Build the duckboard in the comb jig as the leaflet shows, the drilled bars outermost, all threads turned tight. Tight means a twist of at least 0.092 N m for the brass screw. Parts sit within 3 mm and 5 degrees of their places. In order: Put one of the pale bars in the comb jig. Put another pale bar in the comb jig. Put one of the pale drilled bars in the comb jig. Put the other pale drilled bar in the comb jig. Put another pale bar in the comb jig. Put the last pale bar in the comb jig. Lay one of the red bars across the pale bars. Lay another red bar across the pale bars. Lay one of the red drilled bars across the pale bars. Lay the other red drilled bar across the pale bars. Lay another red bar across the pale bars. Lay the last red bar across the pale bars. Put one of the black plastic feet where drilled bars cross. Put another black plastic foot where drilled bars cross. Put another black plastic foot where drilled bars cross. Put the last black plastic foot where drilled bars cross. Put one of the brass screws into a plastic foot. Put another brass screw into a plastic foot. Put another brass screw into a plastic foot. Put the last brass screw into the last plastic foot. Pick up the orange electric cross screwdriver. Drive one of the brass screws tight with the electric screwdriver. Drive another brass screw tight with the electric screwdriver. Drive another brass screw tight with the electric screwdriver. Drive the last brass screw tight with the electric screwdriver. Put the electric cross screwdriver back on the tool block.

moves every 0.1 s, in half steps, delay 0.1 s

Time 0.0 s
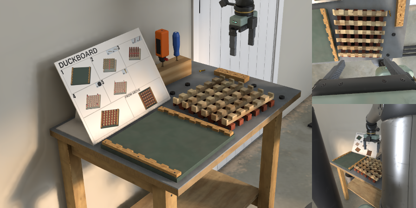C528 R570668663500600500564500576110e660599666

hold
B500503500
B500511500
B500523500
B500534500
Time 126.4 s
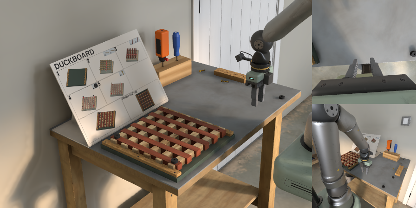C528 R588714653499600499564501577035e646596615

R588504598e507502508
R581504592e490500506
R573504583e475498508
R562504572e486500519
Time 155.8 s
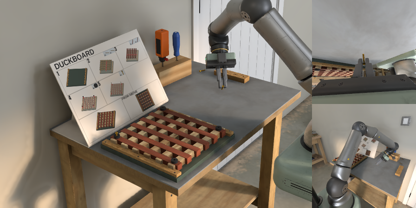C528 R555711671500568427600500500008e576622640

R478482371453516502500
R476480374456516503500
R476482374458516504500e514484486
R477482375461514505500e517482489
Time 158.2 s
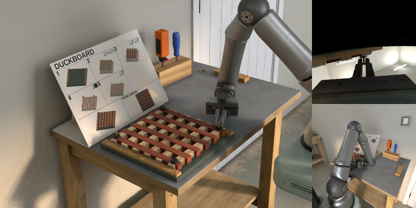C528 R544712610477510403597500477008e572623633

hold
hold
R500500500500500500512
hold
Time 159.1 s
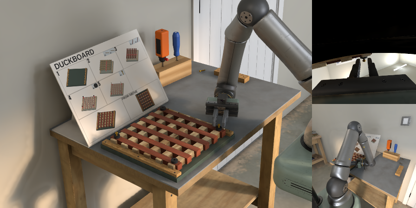C528 R544710610477510403597500477020e573622633

R498428516507504497500e556444468
R497408534514510497500e581430460
R496414564517512495500
R494438597521514494500
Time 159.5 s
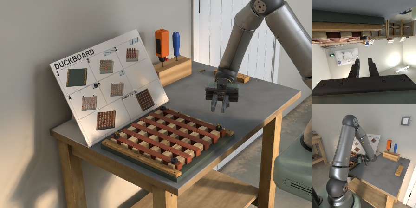C528 R543694615473518405596500472023e588609626

R493470620523516493500
R493492626523516493500
R490508629524516490500
R492512633525518488500
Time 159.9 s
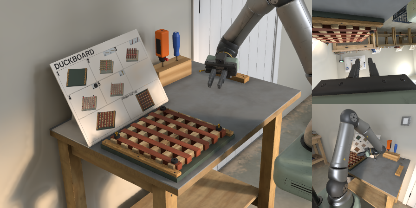C528 R541689645463538415592500460023e592609631

R494514634527520487500
R493514632527520487500e478524531
R494514632526520485500
R492514633526520483500
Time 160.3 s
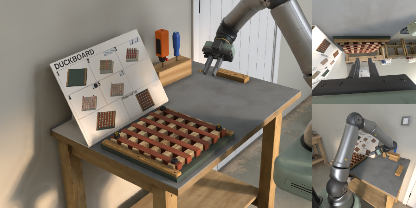C528 R540691671457556429585500448023e587614639

R495514636527520482500
R494514634527518481500
R494514634525518481500
R496514633523520482500e475556556
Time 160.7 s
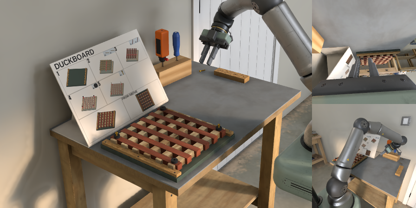C528 R539694704458576450576499435023e583623649

R497512635520520481500
R494516634520518481500
R496532629519516484500
R497550620517514484500
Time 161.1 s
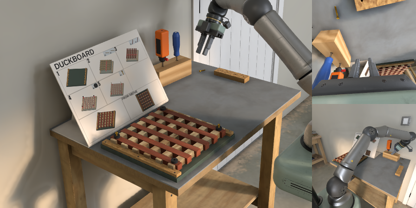C528 R539696730464587466568499426023e580638665

R497578594514514486500
R499598565512512487500
R499586535509508490500
R499562513505504496500
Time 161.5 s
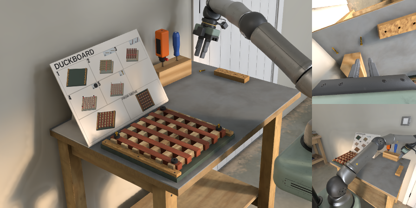C528 R539713749471593477560499420023e580654675

R501534502
hold
hold
hold
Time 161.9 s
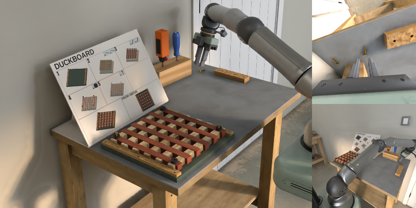C528 R539719749472594479559500420023e579655675

R498512496e489504494
R501522493500502500500
R500524494
R501520497
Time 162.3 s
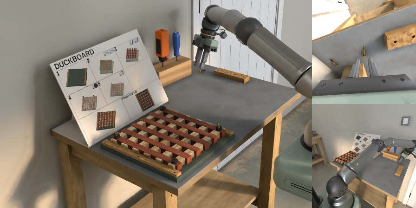C528 R539722748472594479559500419023e577655673

R500518500
R500514500
R502508499
hold
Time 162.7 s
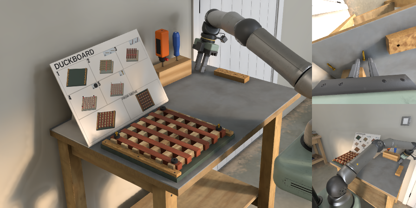C528 R539725748472594479559500419023e576656673

hold
R498500501500500500477
hold
R500500500
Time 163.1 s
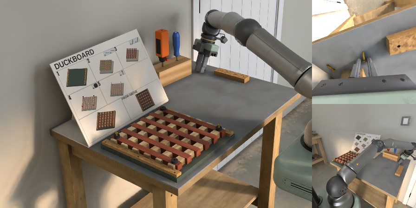C528 R539725748472594479559500419008e576656674

hold
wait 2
R499480498
R501464491
R509466458
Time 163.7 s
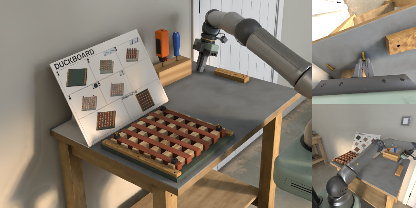C528 R539722748471594479559500419008e577653672

R518480422
R523490398
R526500390499498498500e484424407
R526504388e490434411
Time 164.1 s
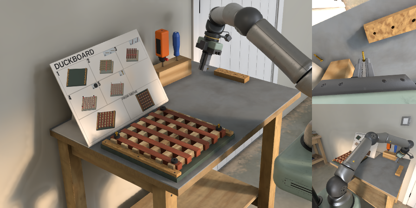C528 R543719730471593480559501419008e573635654

R524506395
R520518421
R512528450
R505528476
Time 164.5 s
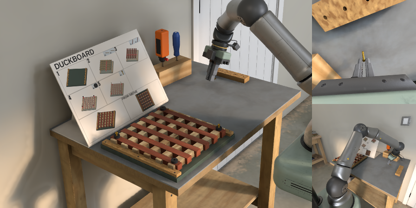C528 R547722710471594479559500419008e573626642

R501520493
hold
hold
hold
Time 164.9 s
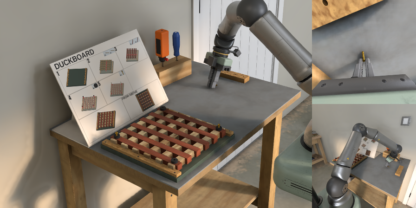C528 R548725708472594479559500419008e572627642

R501500502500500500514
hold
R500500500
hold
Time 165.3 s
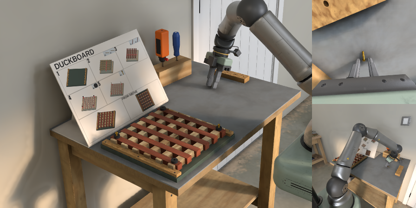C528 R548725709472594479559500419022e572627642

hold
R500498500
R500494500503500497500
R500488500509500490500
R503488501517500478500
R503496503526500463500
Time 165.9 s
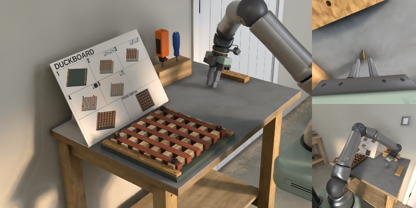C528 R548723709477596484559500419022e571626637

R503500503532500457500e446524427
R503500503533500454500
R506498504533500454500
R504496505535500453500
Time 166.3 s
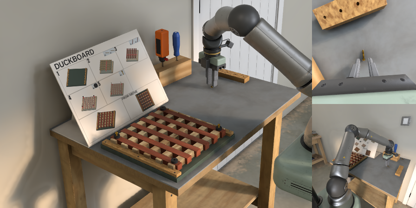C528 R549723709509599506559500419022e559633621

R504494505535500453500
R503494503533500454500
R503494503529500460500e452582442
R501494502522498469500
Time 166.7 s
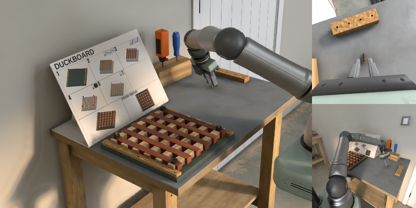C528 R550722710541586530559500419022e547649607

R500496500514500481500
R500498500508500493500
hold
hold
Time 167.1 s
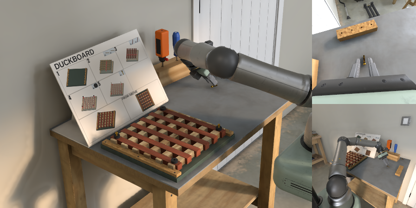C528 R550721710550578538560500420022e545654603

R503510501
R503516501498498501500
R501518502
R500514500500498500500
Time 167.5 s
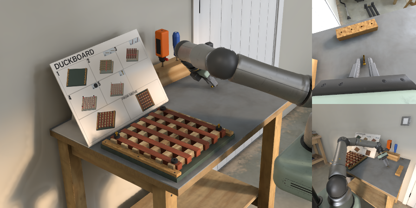C528 R550723710550578538560500420022e545655604

R500510500
hold
hold
R500500500500500500478
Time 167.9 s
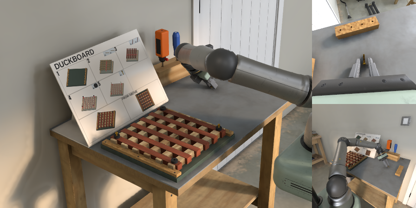C528 R550725710550578538561500421022e544655604

hold
hold
hold
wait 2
R500478500
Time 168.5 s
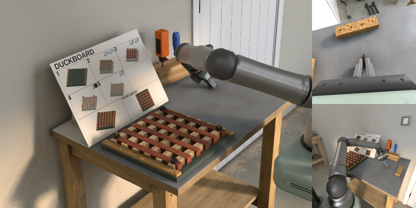C528 R550725710550578538561500421008e544655604

R497458493499500503500
R489448461495500509500
R479448428488500513500
R470462400484500519500
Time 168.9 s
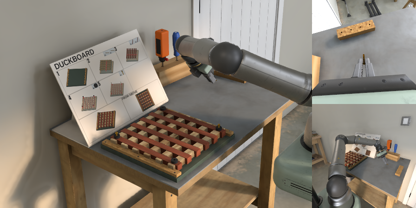C528 R548714702545582535561500421008e549645598

R466484384481502523500e544442434
R463492377480502525500e550444437
R462492375476500527500e557438444
R462492375475500530500
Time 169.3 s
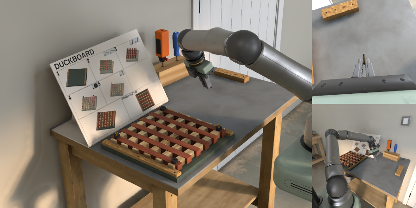C528 R539711672525595520561500421008e561632584

R461492373476502531500
R461490373476502531500
R459488374474500532500
R459488374472500533500e576450480
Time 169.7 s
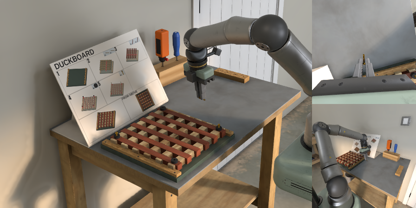C528 R531709648505600504560501420008e577619576

R459488374472500533500
R459488374475502534500
R460486376475502534500
R460484376474500532500e569466506
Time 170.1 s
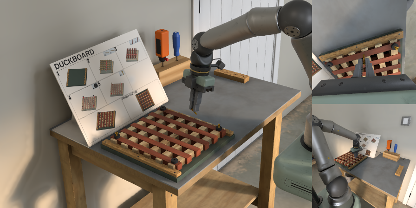C528 R522706620479597485560501420008e594609574

R460484376476500531500e562472509
R462484375476500531500e555474514
R463482377477500529500e545478516
R463482377479500528500e535486512
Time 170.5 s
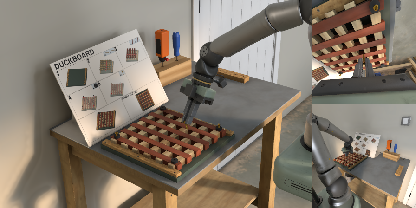C528 R513702589456584467560500420008e606604576

R463486379481500527500e524492501
R465498387484500524500e505502487
R471514402486502519500e490514470
R482530440490502513500
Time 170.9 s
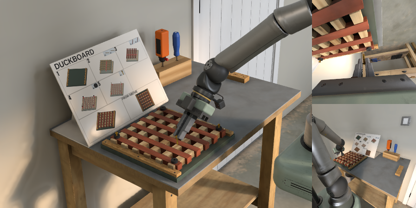C528 R507702568445573459559500420008e608604573

R492536475
R496524495499500503500
hold
R501502502
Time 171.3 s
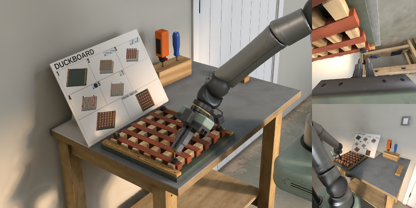C528 R506707565442570458559500419008e605607569

hold
hold
R498504501501500502500
R498510501502500504500
R500512500
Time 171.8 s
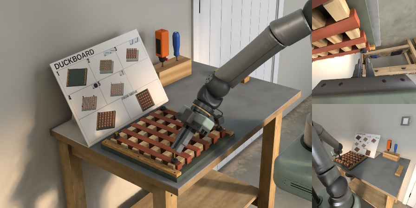C528 R506708565442570458559501419008e604607568

R500512500
R500510500
R499508498
R500508500
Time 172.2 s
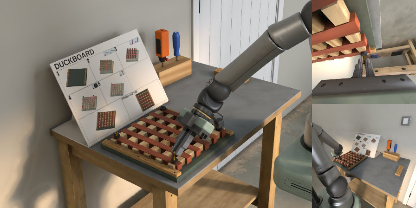C528 R506710565441569458559502419008e603609567

R500510500
R500510500
R500510500
hold
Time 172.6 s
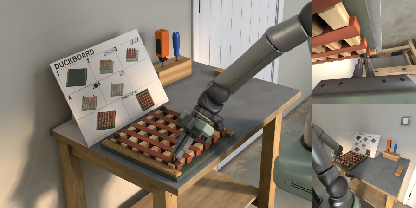C528 R506713565441569458559501419008e601610565

hold
R500500500502498499512
hold
R500498500500500500500
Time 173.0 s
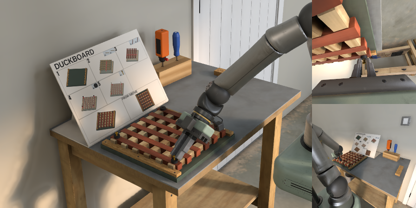C528 R506713565442570458560502420020e601610565

hold
R500498500500500500519
R500484500
R501464502
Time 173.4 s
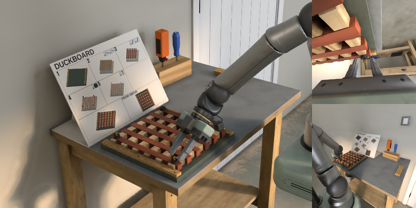C528 R506712565442570458560502420039e602609567

R513454527501494497500e528472543
R530456563505484491500e523470557
R544470592510476487500e513476559
R551490609512472487500e495486547
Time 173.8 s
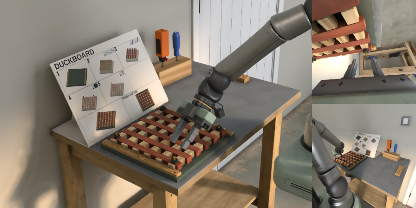C528 R511702577450574455568502427039e607603578

R557502617514470486500e481496534
R560504620515468485500e474502526
R560506620520464485500e465506521
R558506621521462487500e460510518
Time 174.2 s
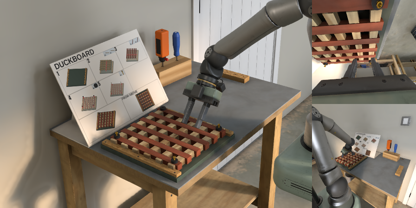C528 R524703603469584455584502445039e602602585

R558504621523462486500e458512519
R559504623523460488500e458514519
R558504625524458490500e460514523
R555504624527458491500e465512525
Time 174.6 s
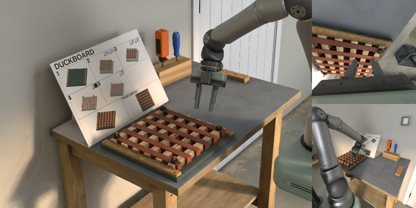C528 R535703626486592462595502469039e594605590

R555504624528458495500e472508527
R556504626529456497500e477506529
R554504627528456499500e483504533
R551502626529456501500e487502538
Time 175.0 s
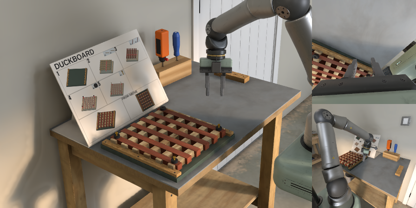C528 R547704654498598480600503501039e589606597

R546502628528456504500e491502542
R540504630528458506500e492504549
R533506633527458508500e490506556
R524506633526458511500e490508565
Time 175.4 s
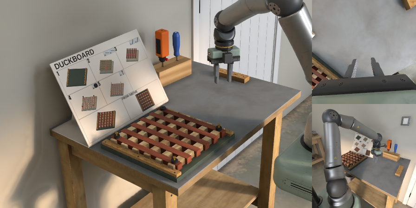C528 R557704682497600499594503534039e588607608

R516508634524460512500
R505510634522462512500
R494512634519464514500
R486514631517464515500
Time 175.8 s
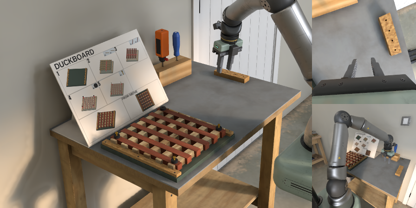C528 R560706711486598513580503560039e585611626

R478514630518466517500e488542598
R466516628515470515500
R459518621512472514500
R455518611510476513500
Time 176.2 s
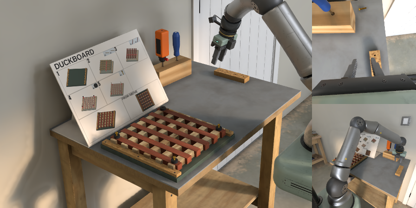C528 R554709739473594518563503578039e583622648

R448520588506484510500
R436524561
R431522543502498504500
R432524541e471566535
